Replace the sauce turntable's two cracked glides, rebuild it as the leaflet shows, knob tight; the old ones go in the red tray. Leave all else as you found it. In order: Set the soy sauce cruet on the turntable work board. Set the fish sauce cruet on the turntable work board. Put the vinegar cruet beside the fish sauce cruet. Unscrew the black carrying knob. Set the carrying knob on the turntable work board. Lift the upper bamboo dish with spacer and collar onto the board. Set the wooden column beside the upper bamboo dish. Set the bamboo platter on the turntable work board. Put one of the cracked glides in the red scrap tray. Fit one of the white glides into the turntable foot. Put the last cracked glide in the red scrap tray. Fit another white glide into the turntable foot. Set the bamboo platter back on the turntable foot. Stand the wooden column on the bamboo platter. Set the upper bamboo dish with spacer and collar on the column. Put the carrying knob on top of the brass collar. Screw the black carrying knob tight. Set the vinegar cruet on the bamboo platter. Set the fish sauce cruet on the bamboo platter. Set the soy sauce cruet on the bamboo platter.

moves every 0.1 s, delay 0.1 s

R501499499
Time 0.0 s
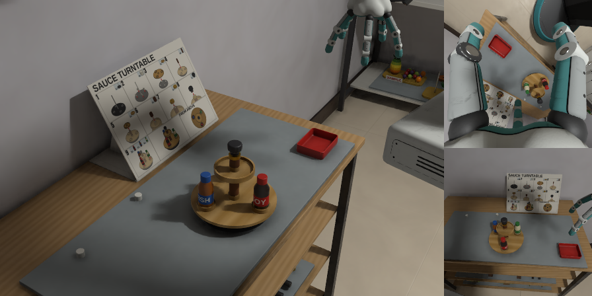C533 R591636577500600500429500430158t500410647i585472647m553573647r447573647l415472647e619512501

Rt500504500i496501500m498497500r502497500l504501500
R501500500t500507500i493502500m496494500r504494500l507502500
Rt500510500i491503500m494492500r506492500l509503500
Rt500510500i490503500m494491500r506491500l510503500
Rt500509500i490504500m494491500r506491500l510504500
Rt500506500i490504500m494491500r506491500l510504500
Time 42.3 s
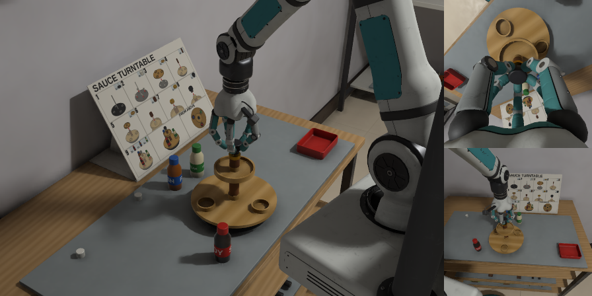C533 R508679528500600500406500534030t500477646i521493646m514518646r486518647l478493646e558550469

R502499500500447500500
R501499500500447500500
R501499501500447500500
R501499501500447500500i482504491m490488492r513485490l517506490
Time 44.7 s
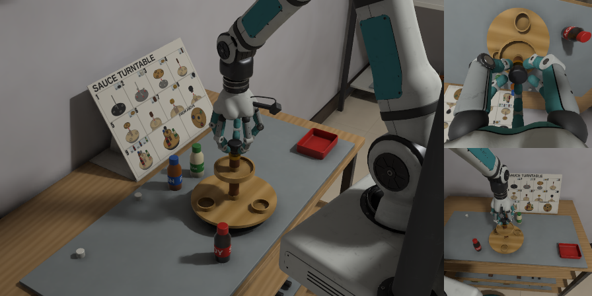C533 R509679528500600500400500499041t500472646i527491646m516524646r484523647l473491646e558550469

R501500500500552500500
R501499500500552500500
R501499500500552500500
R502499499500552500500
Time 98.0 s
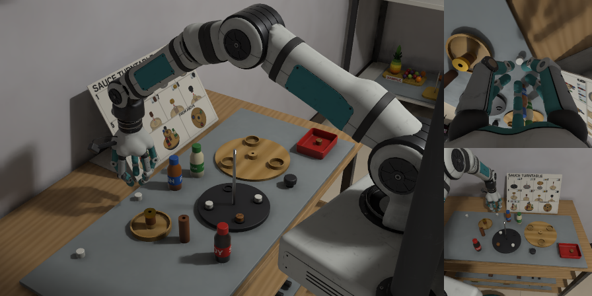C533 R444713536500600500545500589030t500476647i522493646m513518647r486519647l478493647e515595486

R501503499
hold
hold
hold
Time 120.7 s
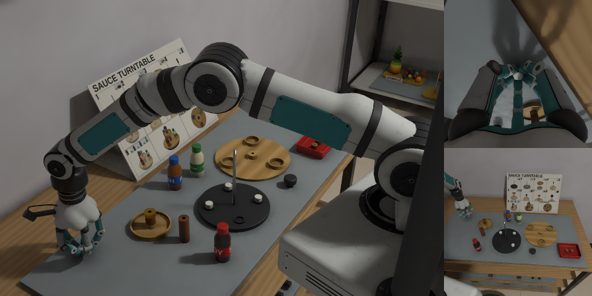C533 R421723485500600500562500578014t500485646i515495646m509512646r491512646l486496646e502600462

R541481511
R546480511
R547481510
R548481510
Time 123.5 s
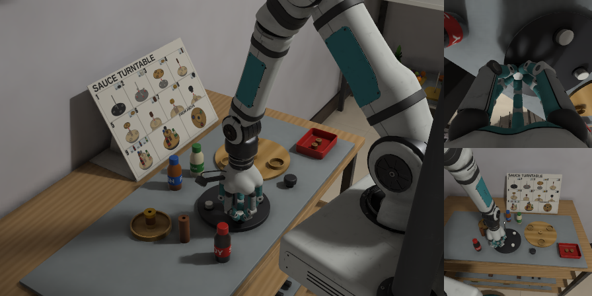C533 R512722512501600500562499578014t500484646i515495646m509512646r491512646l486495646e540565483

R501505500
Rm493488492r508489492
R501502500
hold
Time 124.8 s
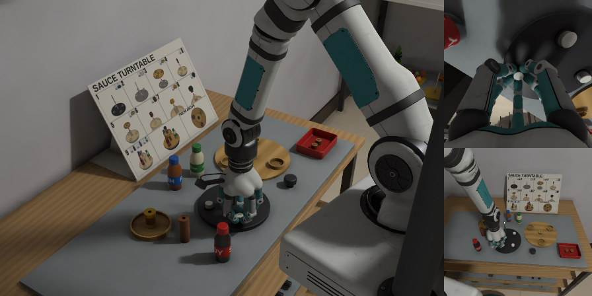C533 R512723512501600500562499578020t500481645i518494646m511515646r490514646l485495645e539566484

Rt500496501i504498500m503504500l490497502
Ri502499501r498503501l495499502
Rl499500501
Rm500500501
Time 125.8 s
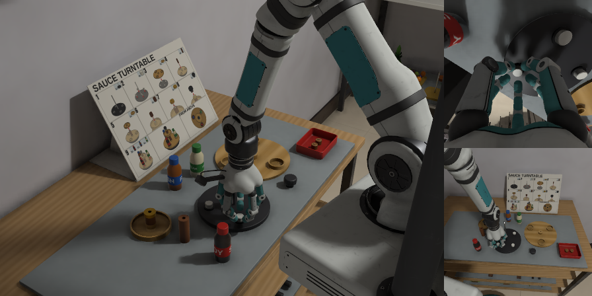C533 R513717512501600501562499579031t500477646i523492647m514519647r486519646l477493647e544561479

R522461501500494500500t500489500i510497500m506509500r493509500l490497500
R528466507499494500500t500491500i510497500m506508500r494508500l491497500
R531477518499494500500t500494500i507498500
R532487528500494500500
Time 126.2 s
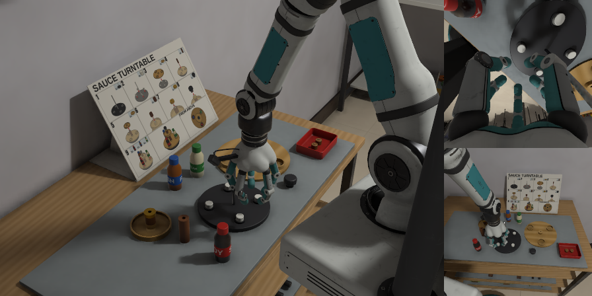C533 R522702514500600500554500584053t500465646i533489647m520528647r480528646l467490647e557552472

R530497537500493499500l498499500
R527504542500493499500
R522509545500493500500
R519511546500493500500
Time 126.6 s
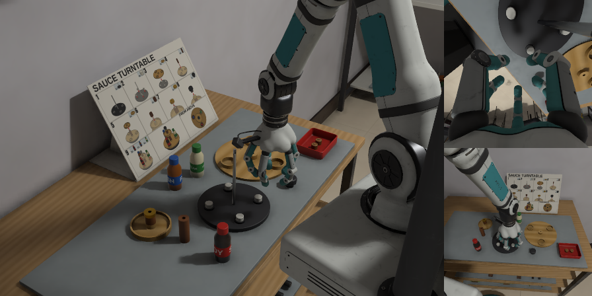C533 R534701530500600500546500589058t500463646i535489647m522530647r478530646l465489647e561555482

R515512546501493499500
R512513547501493499500
R509512548501494500500
R507511548501494500500
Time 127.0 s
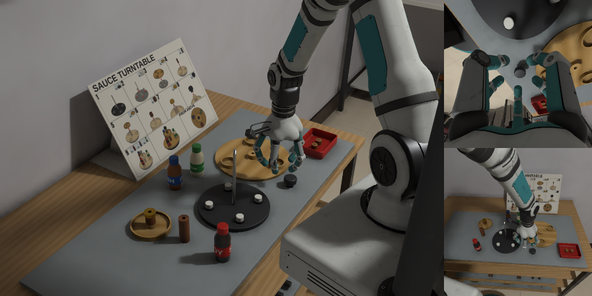C533 R540707551501600500536500593058t500463646i535489647m522530647r478530646l465488647e562564495

R504511546500493500500
R501510543500494500500
R499508533501496500500
R499506521501497500500
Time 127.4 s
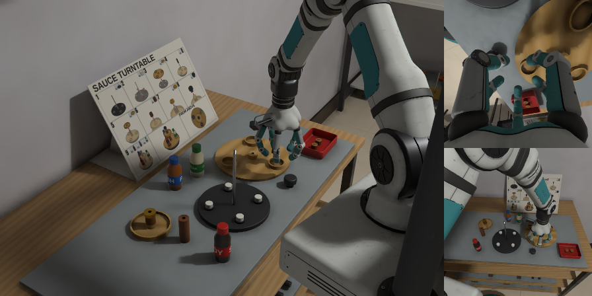C533 R541712571501600499527501596058t500463646i535489647m522530647r478530646l465489647e561575506

R499503509501498500500
R500500502
hold
hold
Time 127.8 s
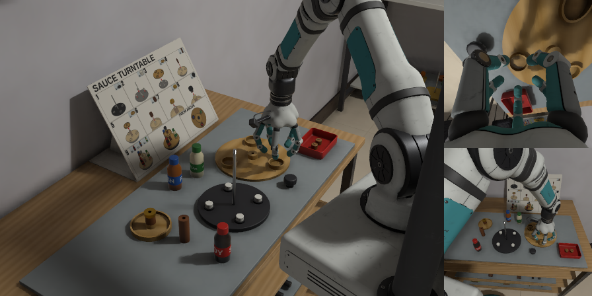C533 R540713575501600500525500597058t500463646i535489647m522530647r478530646l465488647e561577507

hold
hold
R499499499
hold
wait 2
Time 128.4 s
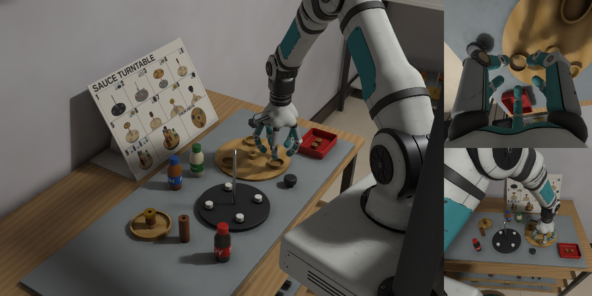C533 R540713575501600500525500597058t500463646i535489647m522530647r478530646l465488647e561577507

R501506499
R501513499
R501520500
R501523500
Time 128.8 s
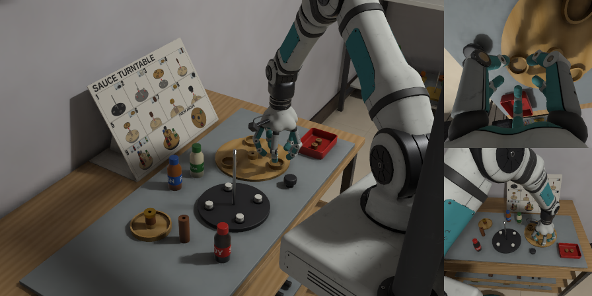C533 R540719575501600500525500597058t500463646i535489647m522530647r478530646l465488647e560580509

R501519499
R501511499
R500505499
R500502499
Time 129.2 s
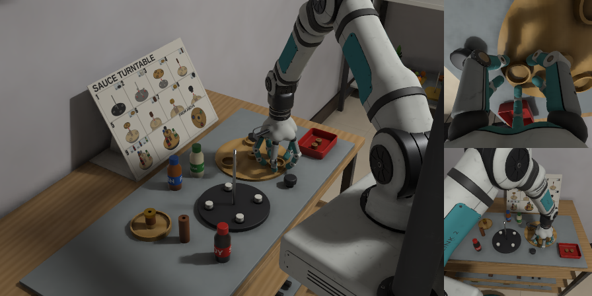C533 R540725575501600500525500597058t500463646i535489647m522530647r478530646l465488647e560584512

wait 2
Rt500501500i498500500m499499500r500499500l502501500
Rt500504500i495501500m497496500r502497500l505502500
Rl505502500
Rt500504500i495501500m497496500r502497500l505502500
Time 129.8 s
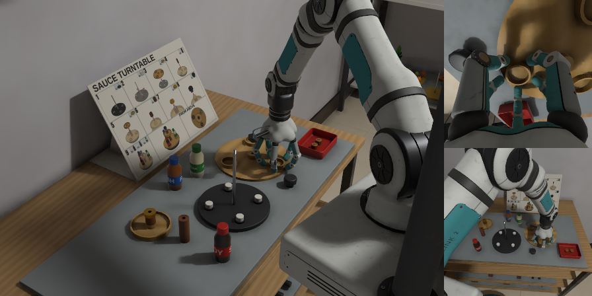C533 R540725575501600500525500597054t500465646i533489647m520528647r479529646l467489647e559584512

Rt500504500i495502500m497496500r502497500l505502500
Rt500504500i495502500m497496500r502497500l505502500
Rt500504501i495502500m497496500r502497501l501500500
Rt500504500i499500499m500500499r503497500
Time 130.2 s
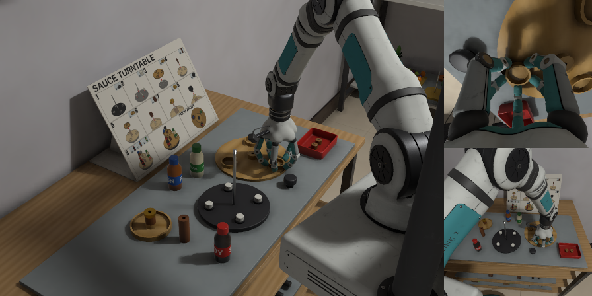C533 R540725575501600500525500597046t500470646i529491647m518525647r481526646l471491647e559584512

Rt500505498i492503496m495493496r504495497l510503496
Rt500517491i476508487m485479487r514481488l527508486
Rt500527484i463512475m477468475r522470476l539512474
Rt500529482i460513471m475465471r524467473l541514470
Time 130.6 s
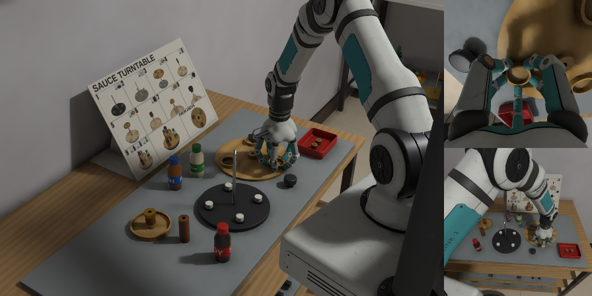C533 R540725575501600500525500597041t500473646i526492646m517523646r483524645l473491646e559584512

Rr523467473
Ri461512472
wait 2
R501493500
R501486499
R500479499
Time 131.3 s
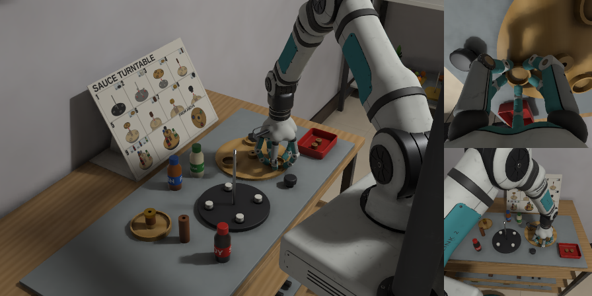C533 R540723575501600500525500597041t500473645i526492646m517523646r483524645l473491646e560583511

R500475499
R500478499
R500484499
R500491500
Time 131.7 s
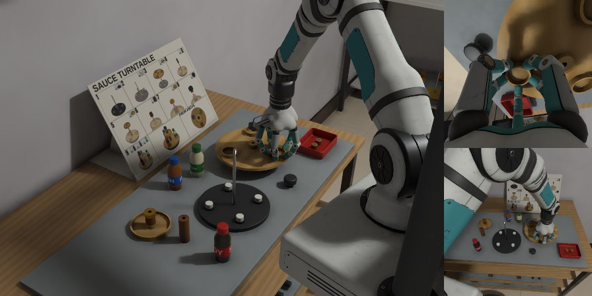C533 R540714575501600500525500597041t500473645i526492646m517523646r483524645l473491646e561578508

R501496500501500501500i462513472r522466473l540514471
hold
hold
R499489494
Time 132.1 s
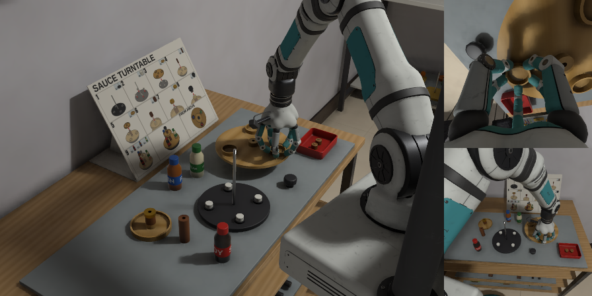C533 R540714575501600500525500597041t500473645i526492646m517523646r483524645l473491646e561577507

R498479488
R497466481
R496458476
R494453473500500501500
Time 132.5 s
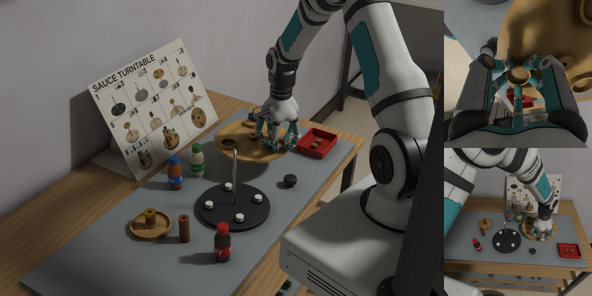C533 R539701568501600501525499597041t500473645i526492646m517523646r483524645l473491646e562567498

R493452472
R492452471m475467471r521466472l539515471
R491455469
R489462463
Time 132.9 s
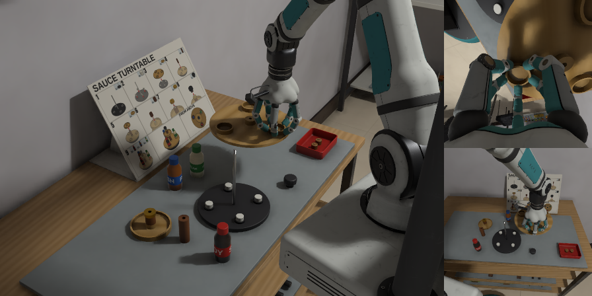C533 R535681555500600501525499597041t500473645i526492646m516523646r483524645l473491646e565554481

R487471457
R486483452
R486493449
R487500448
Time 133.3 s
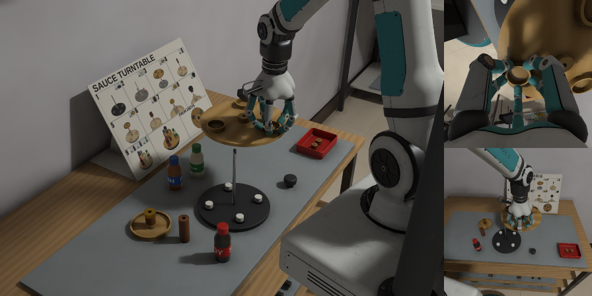C533 R530673535501600501525499597041t500473645i526492646m516523646r483524645l473491646e568546465

R489503451
R492503462i462512473m476466472r522465472l539516471
R495502475
R498501488
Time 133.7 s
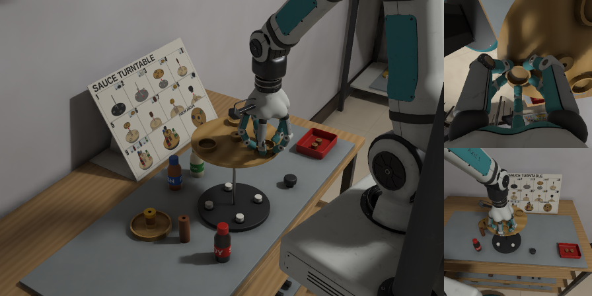C533 R526675518501600501525499597041t500473645i526492646m517523646r483524645l473491646e570544457

hold
hold
hold
hold
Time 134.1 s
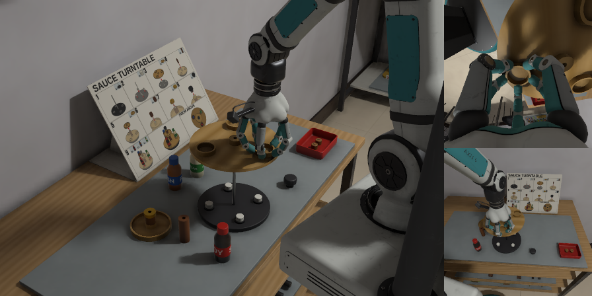C533 R526675517500600500525500597041t500473645i526492646m517523646r483524645l473491646e570544456

hold
Rm475467472l539517472
R502499500
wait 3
R500501500
R500505500501500502500
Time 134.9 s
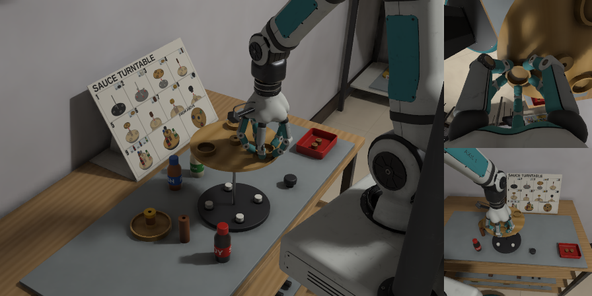C533 R526676517500600500525500597041t500473645i526492646m516523646r483524645l473491646e569544457

R500506500
R501505500
R501504500r521465471l538518471
R501504499
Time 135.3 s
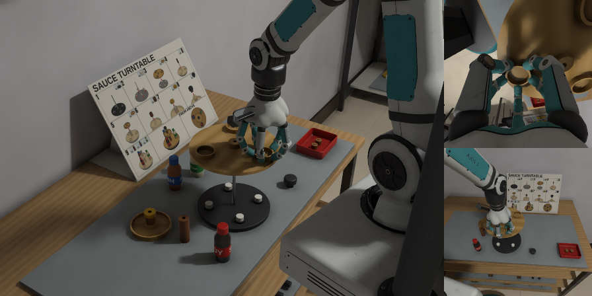C533 R525679517499600500525500597041t500473645i526492646m516523646r483524645l473492646e568544458

hold
R501500500
hold
hold
R501507500
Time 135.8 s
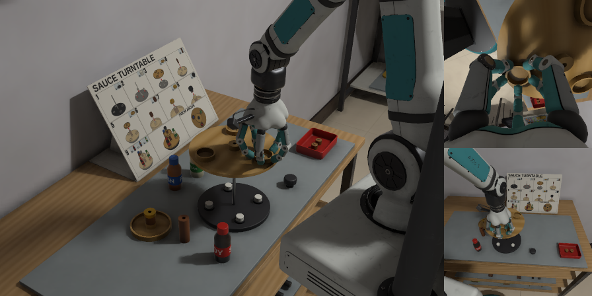C533 R525680517499600500525500597041t500473645i526492646m516523646r483524645l473492646e568545459

R501517500
R501527500
R501533500
R501537500
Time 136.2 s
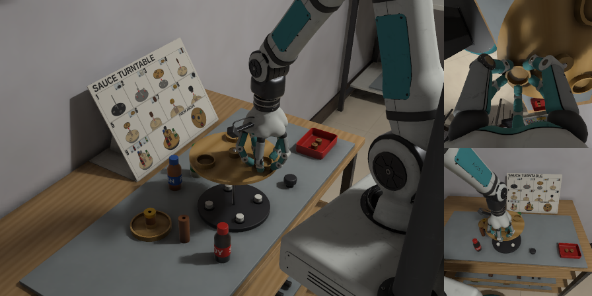C533 R525689517499600500525500597041t500473645i526492646m516523646r483524645l473492646e562548467

R501539500
R501539500
R500537500
R500531500
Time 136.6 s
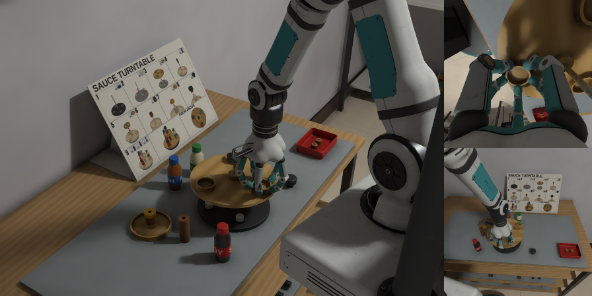C533 R525707517499600500525500597041t500473645i526492646m516523646r483524645l473492646e554556479

R501525500
R501517500
R500510500500499500500t500522488i470509482m480473481r518471480l531513481
Rt500508496i489504495m493490495r506489495l512505495
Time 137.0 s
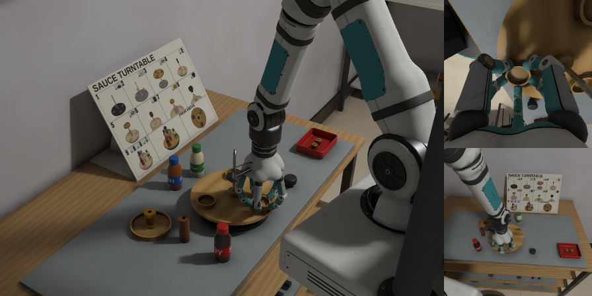C533 R525717517499600500525500597041t500473645i526492646m516523646r483524645l473492646e549561485

Rt500499500i500500501m500500501r500500501l500500501
R501497500i501500500m501500500r500501500l499500500
Rm500500499
Rt500500499i500500499m500500499r500500499l500501499
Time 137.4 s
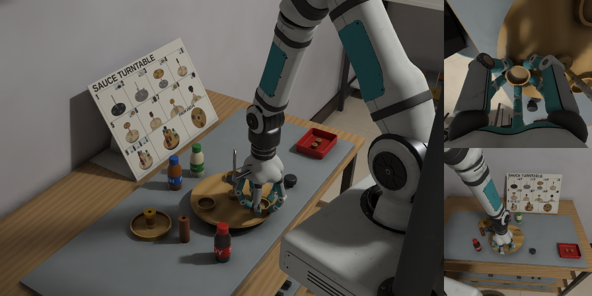C533 R525717517500600500524500597045t500471646i528491647m518525647r481526647l470491647e549561484

Rt500498499i502499499m501502499r499501499l499500499
Rt500493500i507497500m504505500r497504500l495498499
Rt500492501i507497500m504505500r496505500l494498499
Rt500495501l495498500
